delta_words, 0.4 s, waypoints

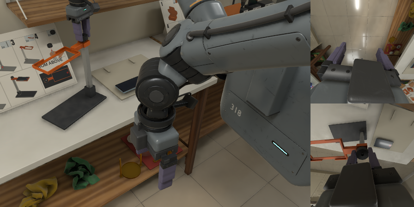R -261 468 1012, 1 100 2, 45 -2 89, 36. L 17 467 386, 0 100 0, -47 0 88, 94. Base. Camera 771, 3 62 79, 100 -5 0

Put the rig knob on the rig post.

R down 1 near 1 open 16 L right 0 B500500500
